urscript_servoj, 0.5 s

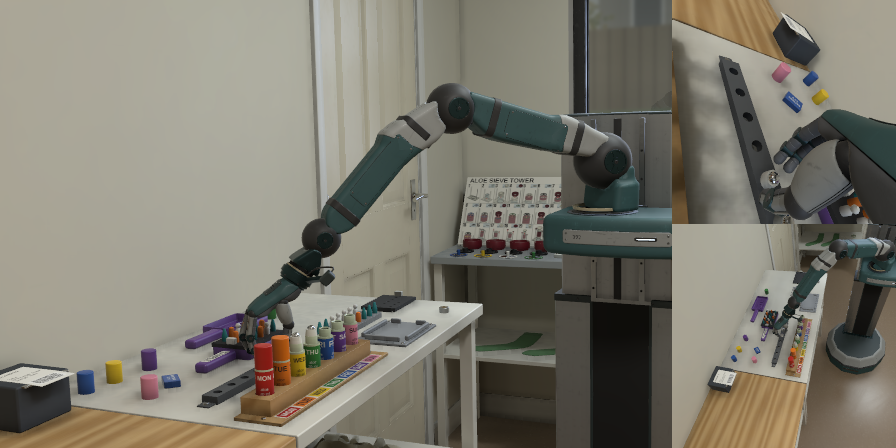R joints 48 64 74 6 0, 543 -507 40, -1 1 -100, 67 -74 -1, 31, tips 15 24 124, 21 70 126, 4 70 125. Torso joints 736. Base. Camera 1925 463 487, -86 -50 -12, -50 86 -4
servoj([0.8311, 1.1123, 1.2899, 0.1012, -0.0014])
rq_move(173)
set_thumb([0.015, 0.024, 0.124])
set_index([0.021, 0.070, 0.126])
set_middle([0.004, 0.070, 0.125])
set_torso([0.736])
set_base([0.000, 0.000, 0.0000])

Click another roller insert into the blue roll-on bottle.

servoj([0.8325, 1.1301, 1.2829, 0.0880, -0.0028])
rq_move(181)
set_thumb([0.015, 0.027, 0.124])
set_index([0.021, 0.066, 0.126])
set_middle([0.004, 0.067, 0.125])
set_base([0.000, 0.000, -0.0001])
